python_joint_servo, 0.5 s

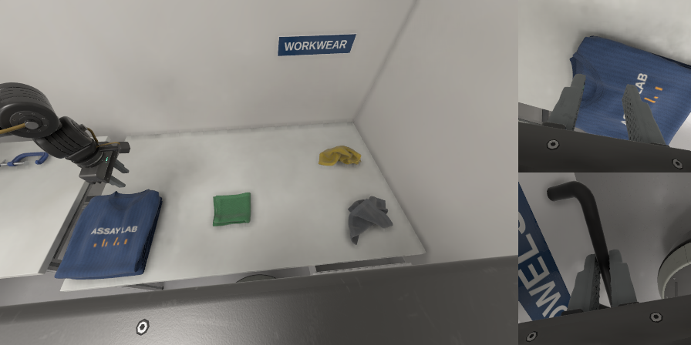R joints 2 47 -113 71 55 -24 -8, 155 -432 652, 58 1 -82, -82 -1 -58, 12. L joints 107 56 -123 110 -65 -3 52, 496 406 1061, 14 0 -99, -99 -1 -14, 40. Torso joints 886. Base. Head -5 55. Camera 123 -6 1571, 57 -5 -82, -9 -100 0
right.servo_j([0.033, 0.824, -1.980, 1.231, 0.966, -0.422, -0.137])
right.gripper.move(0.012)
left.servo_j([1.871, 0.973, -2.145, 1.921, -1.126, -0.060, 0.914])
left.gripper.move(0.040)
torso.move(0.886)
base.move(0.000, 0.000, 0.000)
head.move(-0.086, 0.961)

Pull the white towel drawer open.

right.servo_j([-0.101, 0.789, -1.972, 1.157, 1.074, -0.392, -0.142])
right.gripper.move(0.000)
left.servo_j([1.872, 0.974, -2.145, 1.923, -1.126, -0.061, 0.914])
head.move(-0.084, 0.960)
